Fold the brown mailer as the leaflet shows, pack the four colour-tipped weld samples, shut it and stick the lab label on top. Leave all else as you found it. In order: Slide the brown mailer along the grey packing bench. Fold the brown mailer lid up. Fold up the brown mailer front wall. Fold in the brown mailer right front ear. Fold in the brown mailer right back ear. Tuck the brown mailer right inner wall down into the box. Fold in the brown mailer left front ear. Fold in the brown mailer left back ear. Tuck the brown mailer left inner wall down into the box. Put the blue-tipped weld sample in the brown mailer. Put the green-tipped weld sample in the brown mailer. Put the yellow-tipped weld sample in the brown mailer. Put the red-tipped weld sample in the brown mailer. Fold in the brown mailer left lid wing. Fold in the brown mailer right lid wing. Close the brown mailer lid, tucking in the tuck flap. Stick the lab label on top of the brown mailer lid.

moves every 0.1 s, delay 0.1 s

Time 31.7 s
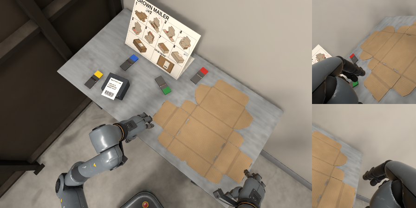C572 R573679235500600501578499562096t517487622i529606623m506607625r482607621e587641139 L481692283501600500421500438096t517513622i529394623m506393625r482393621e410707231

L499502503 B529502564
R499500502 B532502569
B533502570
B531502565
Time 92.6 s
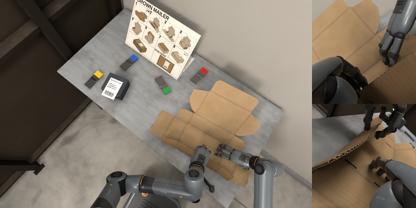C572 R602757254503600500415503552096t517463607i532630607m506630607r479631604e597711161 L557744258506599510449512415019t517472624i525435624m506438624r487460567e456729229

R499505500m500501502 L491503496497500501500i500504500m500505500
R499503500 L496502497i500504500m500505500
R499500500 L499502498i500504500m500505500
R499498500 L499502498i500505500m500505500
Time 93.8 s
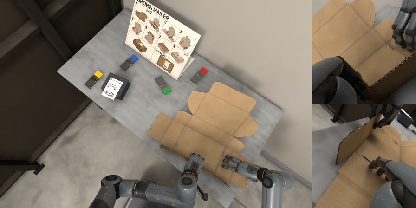C572 R611754235507600496414508551096t517463607i532630607m506631608r479631604e600711145 L549744248505600508448510415000t517464622i524450623m506450624r487460564e449731225

R514498474 L490501484t505467483i499516492m500519488r500500497
R514498474 L492501488r500500497
R516498467 L496501492r500500497
R517497458
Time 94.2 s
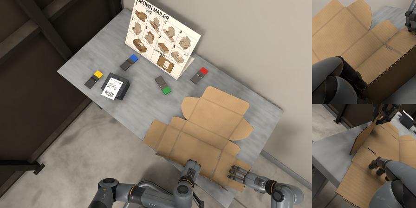C572 R617753222507600496414508551096t517463607i532630607m506631608r479631604e602710134 L545745243505600508448510415000t517463622i524450623m506451624r487459560e446732222

R506499455 L500503499i499517491r500499497
R491501456 L500505500
R479502457499500501500 L500506500
R475502457 L500508500r500499499
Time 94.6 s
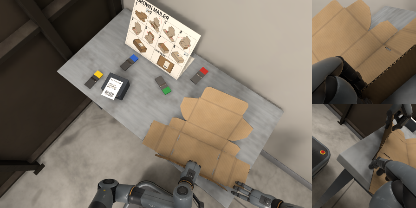C572 R615753203507600496414508551096t517463607i532630607m506631608r479631604e598708116 L545745242506600508448510415000t517464622i524450623m506451624r487459557e446732222

R476503463
R480503470
R488502483 L500508501
hold
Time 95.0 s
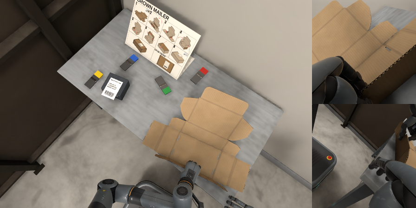C572 R606754189507600496414508551096t517463607i532630607m506631608r479631604e591707102 L545745242506599508448510415000t517464622i524450623m506451624r486458557e446732222

hold
hold
hold
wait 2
R501501502
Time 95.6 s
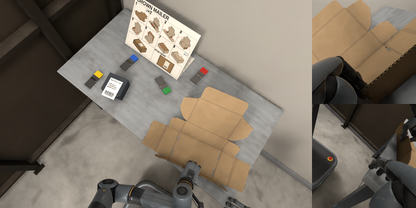C572 R606754190507600495414508551096t517463607i532630607m506631608r479631604e591707102 L545745242506599508448510415000t517464622i524450623m506451623r486458557e446732222

hold
hold
hold
L501508503499498502500
R499500502500499500500 L502508504499496502500
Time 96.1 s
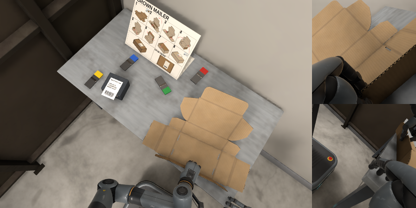C572 R606754190507600495414508551096t517463607i532630607m506631608r479631604e591707102 L545745242506599508449510415000t517464622i524450623m506451623r486458557e446732222

R495499511501496501500 L502508505499496501500
R490499520502493502500 L502508506498496501500
R483499522501494502500e503509518 L503508507498496501500
R480500520 L503509506499496501500
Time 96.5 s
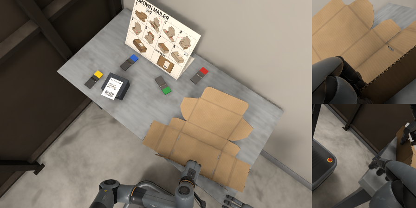C572 R602753195506600498411506545096t517463607i532630607m506631608r479631604e593709108 L546745244505600507454508412000t517463622i524450623m506451624r486458557e449732221

R487500522
R496500526
R504501530
R508501531
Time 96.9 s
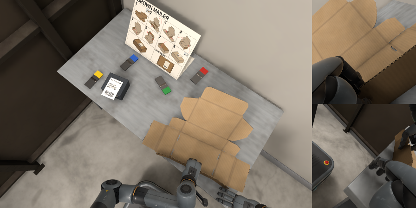C572 R598753205505600497411506544096t517463607i532630607m506631608r479631604e595711117 L547745245504600507456508411000t516463621i524450623m506450624r486458557e450732221

R508500532
R507500532 L500508501
R506501532 L500508501499499501500
R504500531 Lt506469484m500520487
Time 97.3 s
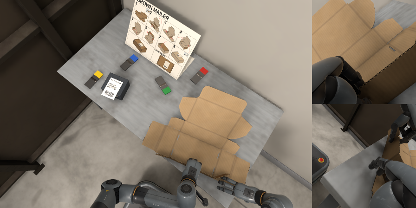C572 R601753219505600497410505544096t517463607i532630607m506631608r480630604e599712130 L547745245504600507456508411000t516463621i524450623m506450624r486458557e450732221

R500500528r500501500
R496500525
R493501523
R490500521m500501499
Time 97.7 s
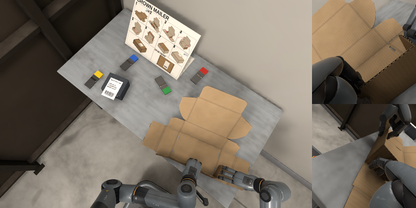C572 R601753230504600497410505544096t517463607i532630607m506630608r479631604e599712141 L547745245504600507456508410000t517463621i524450623m506450624r486458557e450732221

R485500517
R482501513
R480501507i500502499
R479500502i500502498
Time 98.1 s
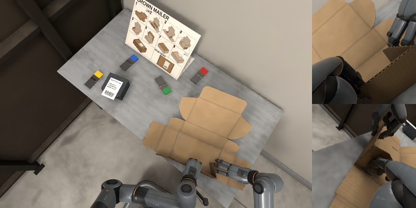C572 R594753237505600498410505544096t517463607i532628608m506631607r479631604e598714145 L547745245504600507456508410000t517463621i524450623m506450624r486458557e450732221

R487500500i500502498
Ri500502498
R500501501
hold
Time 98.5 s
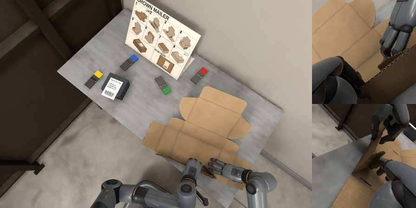C572 R589753237505600498411505544096t517463607i532630606m506631607r479631604e597715145 L547745245504600507456508410000t517463621i524450623m506450624r486458557e450732221

hold
hold
R517501496500498500500 L500509500500499501500
R533501492500497500500 L500509501500498501500
R543500488 Le499500502
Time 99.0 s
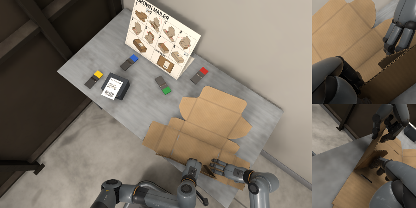C572 R596753235505600498410505542096t517463607i532630605m506631607r479631604e599713144 L547745245504600507457508410000t517463621i524450623m506450624r486458557e450732221

R545501485i500500501 L500508502499498501500
R547501484
R546501486499502500500i500499501
R540500495499507500500 Lt506469485i499517491m500521486
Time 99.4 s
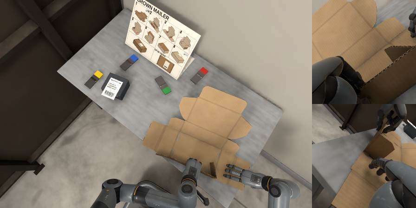C572 R615753228504600498410505543096t517463607i532630606m506631607r479631604e603709142 L547745245504600507458508409000t517463621i524450623m506450624r486458557e451732222

R533500505500511499500
R528499518500513499500
R524497530500513500500
R521494540500512500500
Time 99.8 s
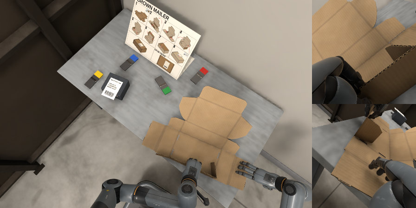C572 R628753234503600497419505558096t517463607i532630607m506631607r479631604e604706149 L547745245504600507458508410000t517463622i524450623m506451624r486458557e451732222

R520492546500511499500
R519491548500510499500
R517492547500509499500
R506494539500506499500
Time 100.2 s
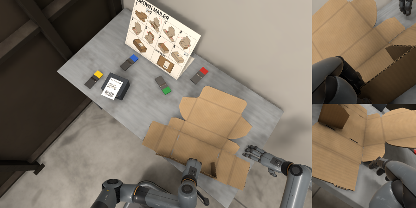C572 R636749253503600496429505570096t517463607i532630606m506631607r479631604e603697170 L547745245504600507458508409000t517463622i524450623m506451624r486458557e451732222

R493496530500504499500
R482498521
R474500513501500499500
R473502501501496499500
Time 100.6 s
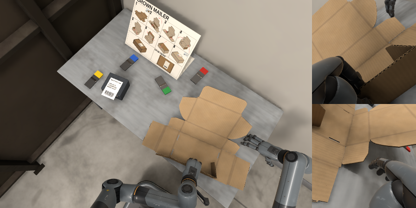C572 R629747263503600496431505572096t517463607i532630606m506631607r479631604e601697175 L547745245504600507458508409000t517463622i524450623m506451624r486458557e451732222

R477502490500492500500
R480501482500489501500
R479503476499486501500
R478502476499485500500
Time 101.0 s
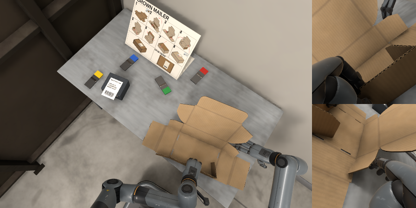C572 R620748256504600497421505561096t517463607i532630607m506631607r479631604e601703166 L547745245504600507458508409000t517463622i524450623m506451624r486458557e451732222

R478501478500486500500
R479501482500489501500
R479501484499491501500i500501499
R480501486499493500500
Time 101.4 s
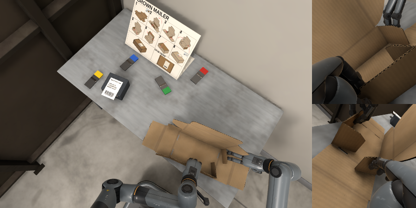C572 R610748247505600498412505547096t517463607i532629607m506631607r479631604e601707158 L547745245504600507458508409000t517463622i524450623m506451624r486458557e451732222

R480501488499495500500i500502498
R479501492499496501500i500501500
R478501496
R477501501i500499501
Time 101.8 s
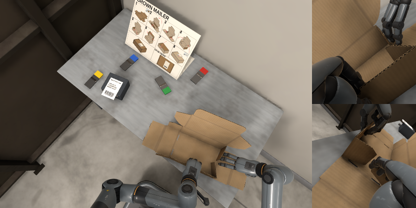C572 R601748243505600498409505542096t517463607i532631606m506631607r480630605e600710154 L547745245504600507458508409000t517463622i524450623m506451624r486458557e451732222

R479501504i500499500
R487501505
Rr500501499
hold
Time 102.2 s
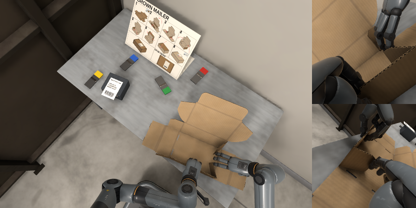C572 R595748244505600497409505542096t517463607i532629607m506631607r480630604e599711154 L547745245504600507458508409000t517463622i524450623m506451624r486458557e451732222

R503501500i500501499 Lt507469485m500522485
R515501495r500501499
R530502488
R540504485500500500500
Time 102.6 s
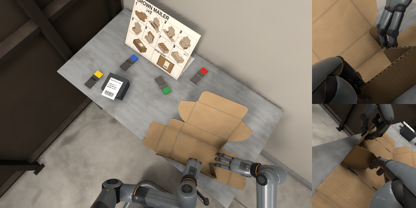C572 R601748242505600498409505542096t517463607i532630606m506631607r479631604e600710152 L547745245504600507458508409000t517463622i524450623m506451624r486458557e451732222

R543506484
R544508483 L500509501
R545508482500501500500r500499501
R542507479501505502500
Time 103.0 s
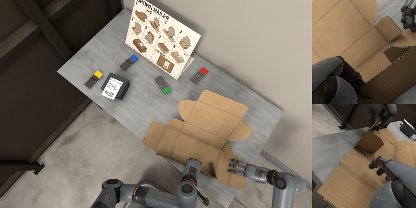C572 R620751234504600498409505542096t517463607i532630606m506631607r479631603e603707149 L547745245504600507458508410000t517463622i524450623m506451624r486458557e451732222

R538505476502509504500
R535503473503512505500 Lt505467483i499516492m500518488
R532501472504514506500
R531502471505515507500
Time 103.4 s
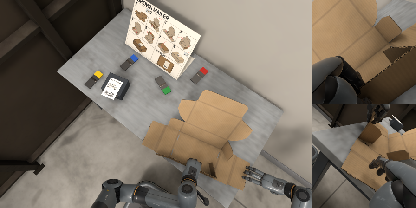C572 R634752222497600503418496557096t517463607i532630606m506631607r480630604e605706140 L547745245504600507458508410000t517463622i524450623m506450624r486458557e451732222

R529502473504515507500
R518502483502509504500
R507501495
hold
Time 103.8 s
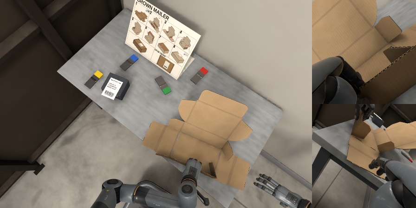C572 R642752214491599509427488567096t517463607i532630606m506631607r480630604e604706135 L547745245504600507458508409000t516463621i524450623m506450624r486458557e451732222

hold
hold
hold
Rt505503502i500501500
Rt529521510i500503498m500504500r500501499
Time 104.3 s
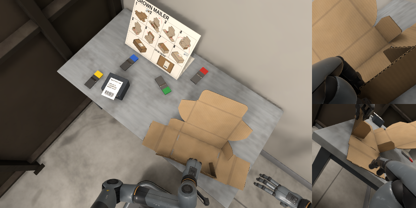C572 R642752214492599508427488567096t518464607i532630606m506631607r480630604e605706135 L547745245504600507458508409000t516463621i524450623m506450624r486458557e451732222

Rt558557506i501508495m500511500r500503499
Rt560592485i501510493m500515498r499509497
Rt523608462i501506495m500516494r499509496
Rt487583462i501504496m500509496r499508495
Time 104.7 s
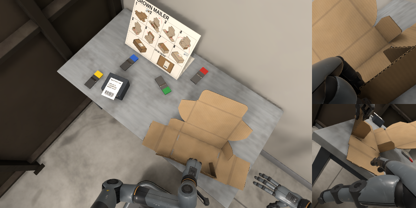C572 R642752214492599508427488567073t589555596i533640599m506649604r479639601e605706135 L547745245504600507458508409000t516463621i524450623m506450624r486458557e451732222

Rt471547478
Rt479518493m500501499r500503498
hold
R500503499500501501500t495503499 L500507501500503501500
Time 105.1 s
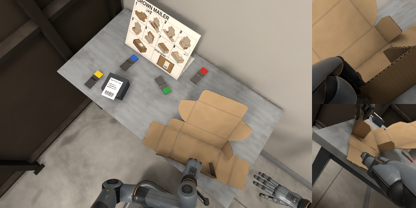C572 R642752214492599508427488567029t561602574i533642597m506653601r478644597e605706135 L547745245504600507458508409000t516463621i524450623m506450624r486458557e451732222

R498507496501502502500 L499503501500509501500
R497509493502503502500t498501500 L499500502499511499500
R496509492502503501500 L498496503498509497500
R496510491501502501500 L496493503497505495500
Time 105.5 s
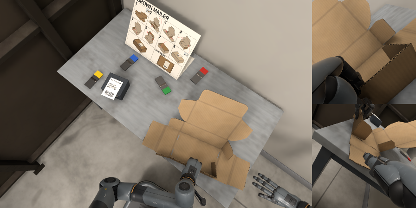C572 R641755211490599511430485570028t559603574i533642597m506653601r478644597e603708131 L547744246506600505447508416000t517463622i524449624m506451624r486458557e446732224

R496510491501502502500t501500500 L495492502497502494500t506468483i499518490m500518489
R496510491502503502500 L494492503497501493500
R496510492502503502500 L495492503496500493500
R496510492502503502500 L494492503496499493500
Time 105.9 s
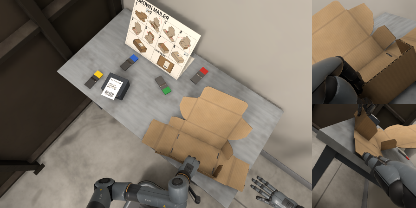C572 R639760208487598513433482572029t560602574i533642597m506653601r478644597e600710127 L545740247516599499446508416000t518463622i524449624m506451624r486458557e441732222

R496509492t498501500 L494493503496500492500
R490507496501501501500 L495495502497500493500
R480503506
R474501513t501500500
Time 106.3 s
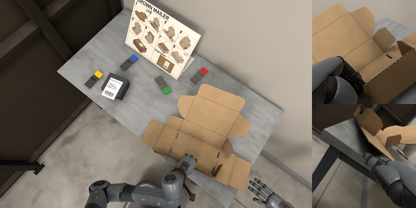C572 R634762207486598515435479573028t559603574i533642597m506653601r478644597e597713123 L543738247524597496447509416000t518463622i524449624m506452624r486458557e437732220

R472500514
R478495512500499500500 L502502500501500502500
R488488509500498500500t499500500 L505506498502500505500
R496488505500497500500 L507509496504500508500
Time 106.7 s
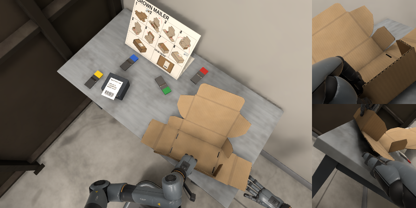C572 R626760212487598515434480572029t561602574i533642597m506653601r478644597e595714123 L544739247520598497446509416000t518463622i524449623m506452624r486458557e439732221

R499494502t498501500 L507510496505500509500e516498510
R499491503500497500500t497501500 L507510496504500509500e515498509
R497477507499494499500i500501499 L506510497503499508500
R494468511499491499500 L504509498503500505500
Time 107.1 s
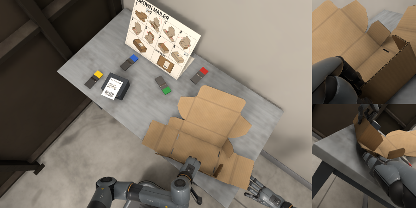C572 R625754214486598514430481568028t558603574i533642597m506653601r478644597e597713124 L547743246507600504446507416000t518463622i524449623m506452624r486458557e446731224

R491467514498490498500 L501508499501500503500
R488469516498490498500 L500507500
R485471519498489498500 L500508500
R481476520498489498500 L499509500
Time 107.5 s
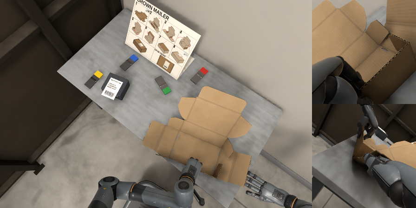C572 R620740221488599509419485557028t558603574i533643596m506652603r478644597e602708132 L547745245505600506446508416000t518463622i524449623m506452624r486458557e447731224

R479479522499490498500
R476483522499493498500
R472487520499496498500m500502498
R477492514
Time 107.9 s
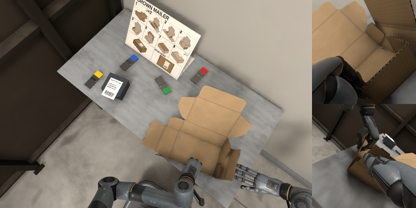C572 R609733230491599505413489548028t558603574i533643596m506652602r478644597e604707140 L547745245505600506446508417000t518463622i524449623m506452624r486458557e447731224

R489496507m500502498
R498500503500500500500m500502497
Rm500502497 Lt504467483i499519490m500516489
hold
